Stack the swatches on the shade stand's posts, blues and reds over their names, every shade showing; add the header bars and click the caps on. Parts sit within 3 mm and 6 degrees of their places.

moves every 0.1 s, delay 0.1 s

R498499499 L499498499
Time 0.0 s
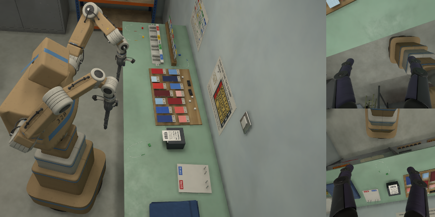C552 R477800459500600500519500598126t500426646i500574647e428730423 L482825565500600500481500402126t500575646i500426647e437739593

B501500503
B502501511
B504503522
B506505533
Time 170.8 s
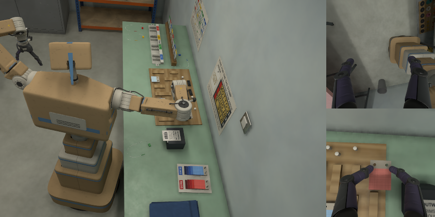C552 R600855515550586506511500401037t500475646i500528647e571780463 L339825568500600500599500484126t500575646i500426647e311740522

R511481453
R511492450500501501500
R511497448
R512498448
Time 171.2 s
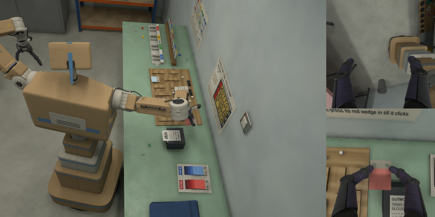C552 R604848495550586505509500400037t500475646i500528647e561760449 L338825568500600500599500484126t500575646i500426647e310740522

R512498447500501500500
R511498447
R512498447500501500500
R512499447500501500500e478502472
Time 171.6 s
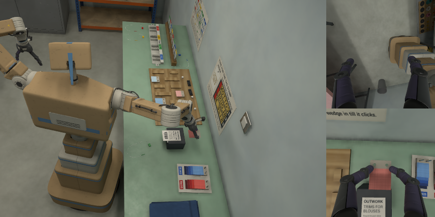C552 R608848472550586504508500400037t500475646i500528647e550755434 L339825568500600500599500484126t500575646i500426647e311740523

R512499448500501500500e479504475
R512498447500501500500e481504479
R511498448499502500500e483504483
R511499447e488500490
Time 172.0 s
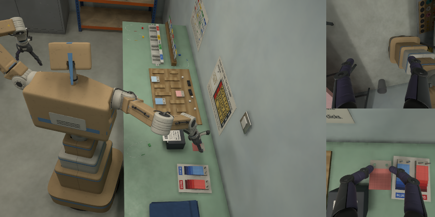C552 R613848449550587503506500400037t500475646i500528647e540756423 L339825568500600500599500484126t500575646i500426647e311740523

R512499447500501500500e493492500
R512498448500501500500e498491504
R511499449e503497504
R512502448500501499500e508502505
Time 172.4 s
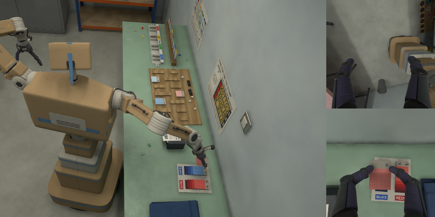C552 R617848429550587502505500400037t500475646i500528647e536755422 L339825568500600500599500484126t500575646i500426647e311740523

R511510453500502499500e513511504
R509522459e513524497
R507531469e511532492
R504532482e508530493
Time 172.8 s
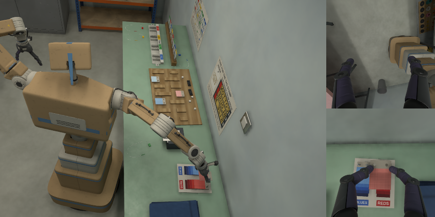C552 R621856406550587502503500400037t500475646i500528647e541760422 L339825568500600500599500484126t500575646i500426647e311740523

R501526493e506523496
R500519499499501500500e504516498
R499510500
R499503500
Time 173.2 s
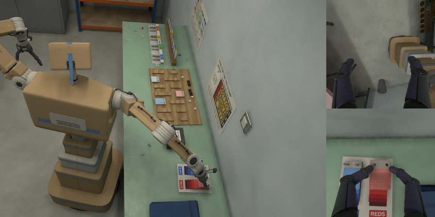C552 R622866403550587501503500400037t500475646i500528647e544770420 L339824568500600500599500484126t500575646i500426647e311740523

R499500500
hold
hold
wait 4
R499499501500501500500
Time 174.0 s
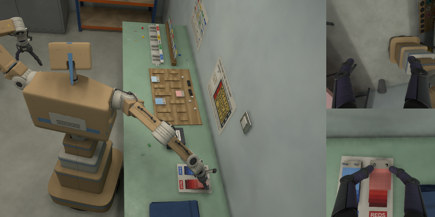C552 R621867403550587501503499400037t500475646i500528647e544771420 L339825568500600500599500484126t500575646i500426647e311740523

R499500501
R499501500
R499502500
R499503500
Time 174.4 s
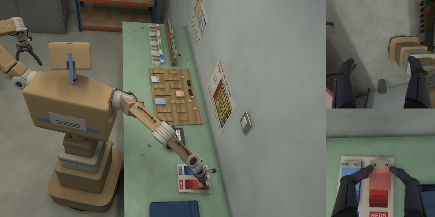C552 R621868403550587500502499400037t500475646i500528647e544772420 L339825568500600500599500484126t500575646i500426647e311740523

R499503500
R500504500
R500504500
R499504500
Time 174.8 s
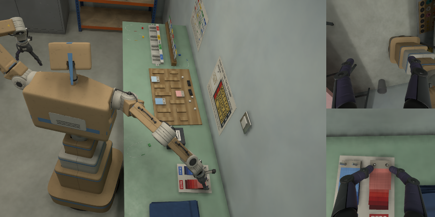C552 R621870403550587501502499400037t500475646i500528647e545773420 L339825568500600500599500484126t500575646i500426647e311740523

R499504500
R499504499
R499504499
R499504500
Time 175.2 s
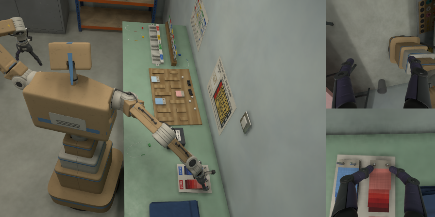C552 R621872403550587500502499400037t500475646i500528647e545775420 L339825568500600500599500484126t500575646i500426647e311740523

R499504500
R500501500
hold
hold
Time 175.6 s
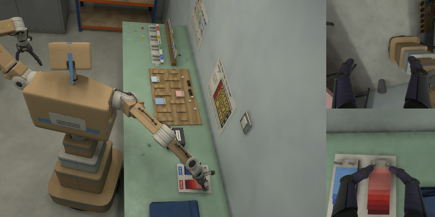C552 R621874403550587500502499400037t500475646i500528647e545777420 L339825568500600500599500484126t500575646i500426647e311740523

hold
Rt500523491i500465485
R499499500t500509497i500483495
Rt500497500i500499499
Rt500494500i500502500
Rt500493500i500503500
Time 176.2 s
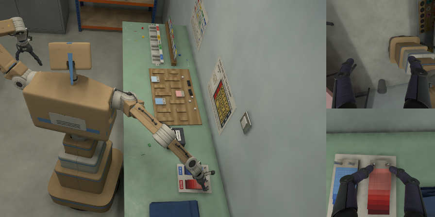C552 R621874403550587500502499400037t500474646i500528647e545777420 L339825568500600500599500484126t500575646i500426647e311740523

Rt500495500
Rt500499500
hold
R499491499
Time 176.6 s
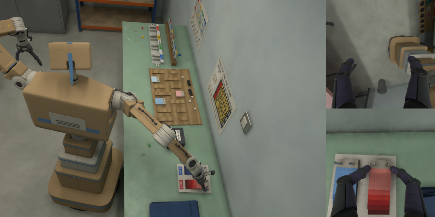C552 R621874403550587500502499400046t500468646i500530647e545777420 L339825568500600500599500484126t500575646i500426647e311740523

R499483500
R499478509
R499475519
R498480534500499500500
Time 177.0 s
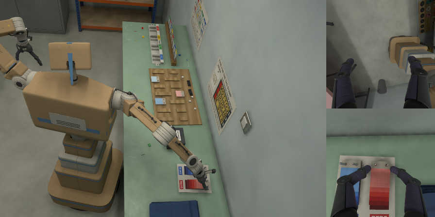C552 R621869405550587500502499400045t500469646i500531647e545772420 L339825568500600500599500484126t500575646i500426647e311740523

R497488548
R496496553501499500500
R496498554e507491513
R495499554500499500500e509494514
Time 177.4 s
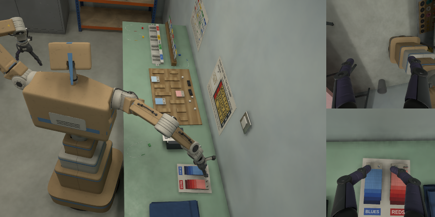C552 R621863423550587501503499400045t500469646i500531647e547762426 L339825568500600500599500484126t500575646i500426647e311740523

R495499554500498500500e511495516
R494499553e512497517
R493499554e513500518
R493499554e514502520
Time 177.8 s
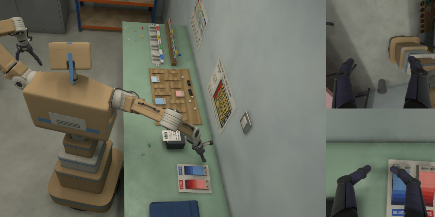C552 R620863447550587502505499400045t500469646i500531647e551760433 L339825568500600500599500484126t500575646i500426647e311740523

R493499554500499500500e515505521
R492499553
R491498552501499500500
R490498552
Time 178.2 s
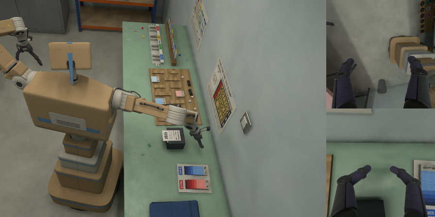C552 R619863471550587502505499400045t500469646i500531647e558762441 L339825568500600500599500484126t500575646i500426647e311740523

R489498553500499500500
R488499554
R488499552500499500500
R487499551
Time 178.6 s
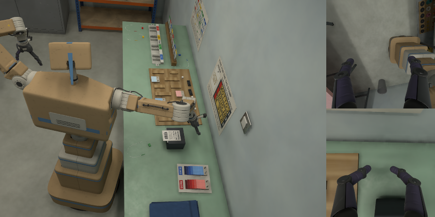C552 R615863495549587503507499400045t500469646i500531647e565768452 L339825568500600500599500484126t500575646i500426647e311740523

R486499551500499499500
R485499552
R484499551500499500500
R487500538e501533535
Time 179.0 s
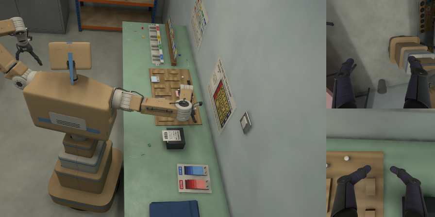C552 R611863518550587504508500400045t500469646i500531647e571784466 L339825568500600500599500484126t500575646i500426647e310740522

R492499523e499514525
R494497516e499499519 Le500500502
R495498513e500496517
R496497513e499499515
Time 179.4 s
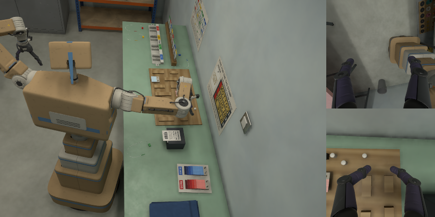C552 R607864531549587504509499400045t500469646i500531647e572791477 L339825568500600500599500484126t500575646i500426647e310740523

R495498514e499500515
R495499513e499497515
R491498523500499499500e495498526
R485498539e491498540
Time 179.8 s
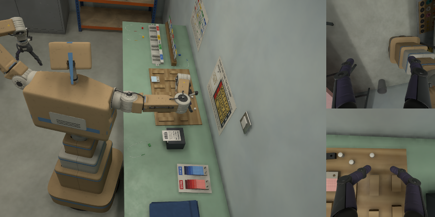C552 R606864537549587504509500400045t500469646i500531647e571791484 L339825568500600500599500484126t500575646i500426647e310740522

R481499549500499500500e484497551
R481499551e479492553
R481500550501499500500e474489552
R481502548e469492550
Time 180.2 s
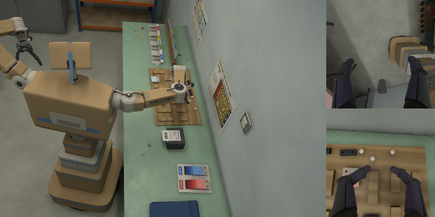C552 R600864557549587504510499401045t500469646i500531647e566789504 L339825568500600500599500484126t500575646i500426647e310740522

R483507541501499499500
R486514531
R491518518
R495515506500499500500
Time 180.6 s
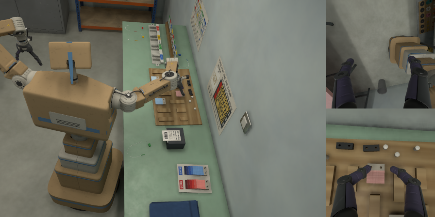C552 R594867576550587505511500401045t500469646i500531647e554788522 L338825568500600500599500484126t500575646i500426647e310740522

R497510500
hold
hold
hold
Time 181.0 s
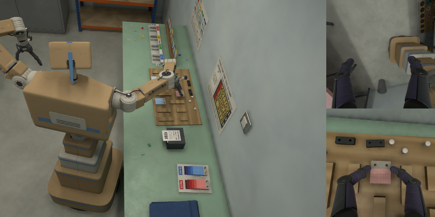C552 R593872578550587505512499401045t500469646i500531647e552791525 L338825568500600500599500484126t500575646i500426647e310740522

hold
hold
R500499498
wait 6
R500502498
R500505498
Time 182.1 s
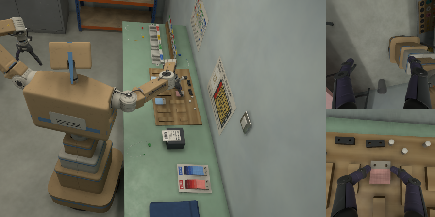C552 R593873578550587506512500401045t500469646i500531647e552791525 L338825568500600500599500484126t500575646i500426647e310740522

R500505499
R499502499
R499500499
hold
